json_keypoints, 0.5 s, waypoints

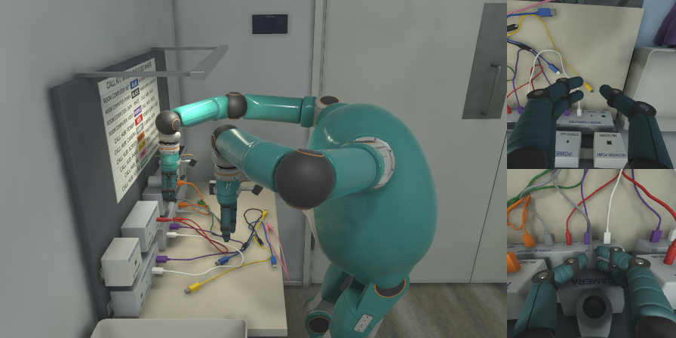R 555 -29 150, 3 4 -100, -3 100 4, 10, tips 0 -14 144, 12 14 146, -12 13 146. L 361 237 183, 4 0 -100, 1 100 0, 23, tips 0 20 145, 12 -20 146, -12 -19 147. Base. Camera 284 1058 682, 1 -93 -38, -100 -1 -1
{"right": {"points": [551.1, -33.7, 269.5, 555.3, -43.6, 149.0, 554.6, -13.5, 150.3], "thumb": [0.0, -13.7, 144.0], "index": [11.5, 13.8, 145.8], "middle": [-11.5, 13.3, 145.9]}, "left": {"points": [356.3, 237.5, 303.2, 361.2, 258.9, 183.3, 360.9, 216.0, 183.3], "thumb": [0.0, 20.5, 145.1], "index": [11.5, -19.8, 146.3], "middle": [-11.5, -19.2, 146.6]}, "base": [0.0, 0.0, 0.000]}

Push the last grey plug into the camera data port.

{"right": {"points": [548.0, -34.0, 269.6, 553.6, -38.6, 149.4, 553.2, -18.6, 150.3], "thumb": [0.0, 14.8, 127.9], "index": [11.5, -9.2, 134.8], "middle": [-11.5, -9.6, 134.9]}, "left": {"points": [358.7, 237.4, 302.3, 363.3, 259.0, 182.4, 363.0, 215.9, 182.4], "thumb": [0.0, 20.6, 145.1], "index": [11.5, -20.0, 146.3], "middle": [-11.5, -19.3, 146.6]}, "base": [0.5, 0.0, 0.000]}
